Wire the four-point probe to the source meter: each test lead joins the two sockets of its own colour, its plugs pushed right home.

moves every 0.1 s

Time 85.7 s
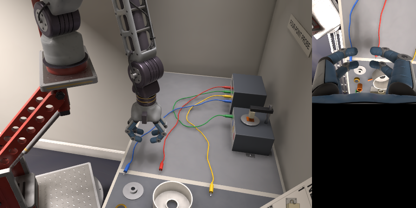C534 R492644413500600500599500487025t518480631i518521631m482521631r482479631e467494440

R460516477500513500500
R468521481500510501500
R479523488500507501500
R489522493499504500500
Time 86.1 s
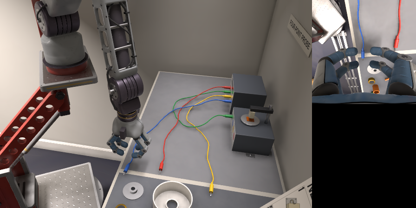C534 R481651406500600501597500474025t518480631i518521631m482521631r482479631e462499429

R496517498
R499511500
R500506500
R500504500
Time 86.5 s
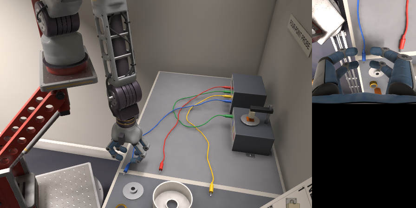C534 R479657406500600500596500473025t518480631i518521631m482521631r482479631e463503426

hold
hold
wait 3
R500510498
R500519497500501500500
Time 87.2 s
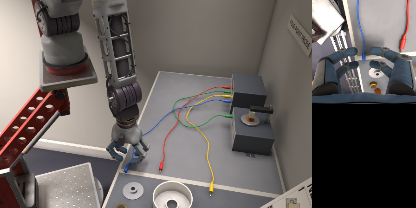C534 R479657406500600500596500473025t518480631i518521631m482521631r482479631e464505425

R500521498
R499517500
R499513500
R500509499
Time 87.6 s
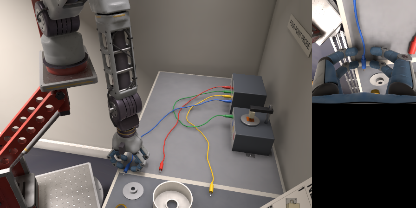C534 R479666405500600500596500472025t518480631i518521631m482521631r482479631e466511422

R500505500
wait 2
Rt500503500i500497500m500497500r500503500
Rt500504500i500495500m500495500r500505500
Rt500504500
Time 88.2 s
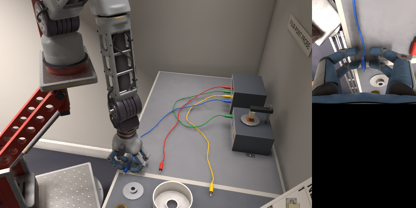C534 R479667405500600500596500472020t518482630i518519630m482518630r482482630e467512421

Rt500503500i500495500m500495500r500505500
Rt500503500i500496500m500496500r500504500
Ri500496501m500496501r500504501
Rt500503501i500496501m500496501r500504501
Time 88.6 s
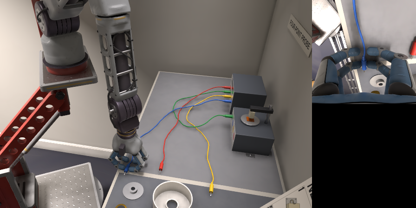C534 R479667405500600500596500472011t518486630i518513630m482513630r482487630e467512421

Rt500503501i500496501m500500501r500499501
Rt500504500i500495500m500501500r500499500
Rt500504500i500495500
Rt500504500i500495500
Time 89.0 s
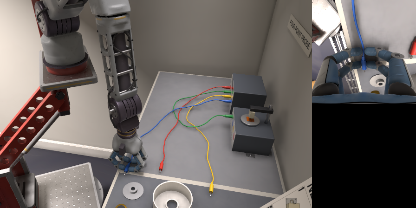C534 R479667405500600500596500472002t518490630i518508630m482513630r482487630e467512421

Rt500504500i500495500
Ri500495500
Rt500504500i500498500
Rt500503497i500494496m500494497r500506497
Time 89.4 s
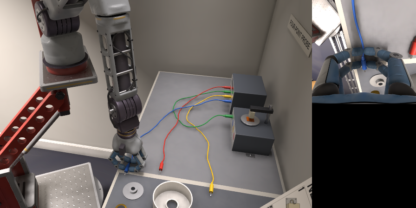C534 R479667405500600500596500472000t518492631i518507631m482513630r482486630e466512421

Rt500511492i500483488m500483490r500518490
Rt500517486i500474478m500474481r500526481
Rt500518486i500472477m500474480r500527480
hold
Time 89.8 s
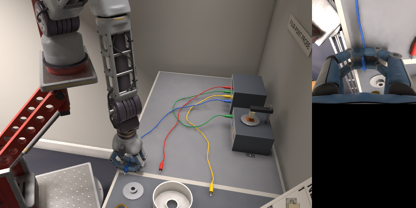C534 R479667405500600500596500472000t518494629i518506629m482510628r482489629e467512421

hold
R500490501
R502478501500498500500m500474481
R507471504500493500500t501517487
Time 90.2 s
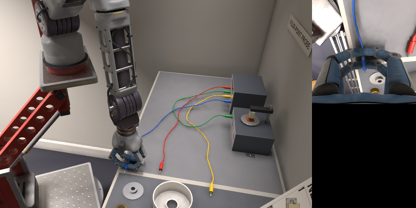C534 R479664405500600500596500472000t518494629i518505629m482510628r482489629e465508423

R512470507500488500500
R516472510500484500500i500473477
R518476511500482500500
R520478511500481500500t500518486
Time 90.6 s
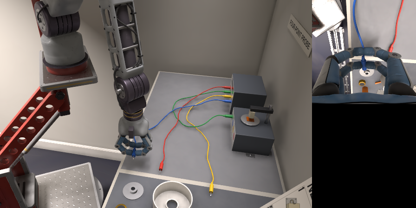C534 R486651409500600500600500495000t519494629i518505630m482510628r482489629e465499432

R520480512501481500500
R522482514501481500500
R524485515500481499500
R526489517500481498500
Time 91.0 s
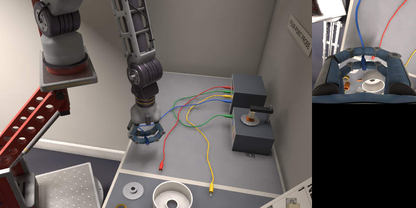C534 R495643415501600500597499523000t519494630i518505630m482510628r482489629e467494440

R528493519501481498500
R531497522502481497500
R534500523502481497500r500527480
R535502524503481497500
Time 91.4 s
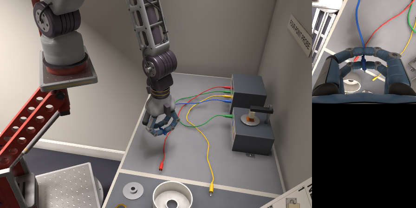C534 R508642424504600502587495549000t519494630i518506630m482510628r482489629e473494447

R535503525503481497500
R535504524503482496500i500472475
R536504525503482496500
R535503525503481497500
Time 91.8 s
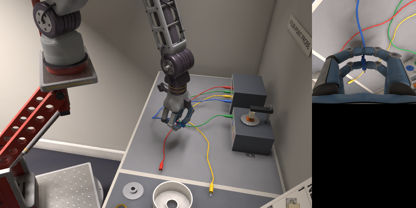C534 R521643433506600507573490568000t519494630i518506631m482510629r482489629e480497452

R535503525503481497500
R536504524504481498500
R536504524504481498500
R536504524504482498500
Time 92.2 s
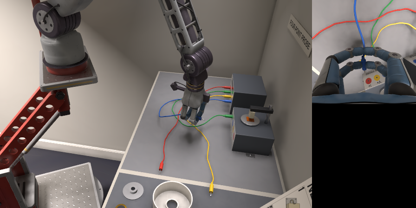C534 R538645445506599515547484587000t519494630i518506631m482510629r482489629e488503457

R536505523505482498500
R536511519505485498500
R533516513505488498500
R525519506505494498500
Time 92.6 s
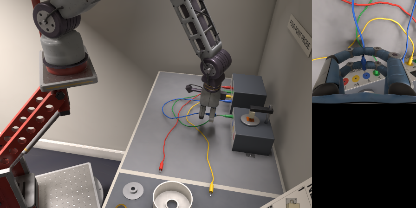C534 R553649454504597522527477594000t519493630i518506631m482510629r482489629e497513460

R517518500504498498500
R510514498
R506509498
R504505498
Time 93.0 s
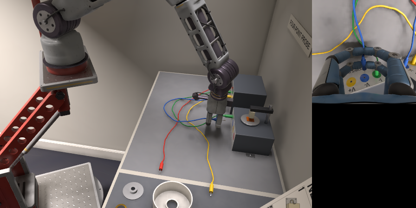C534 R558655454505596526524474593000t519493630i518506631m482510629r482489629e500521459

R502503499
hold
hold
R500500500
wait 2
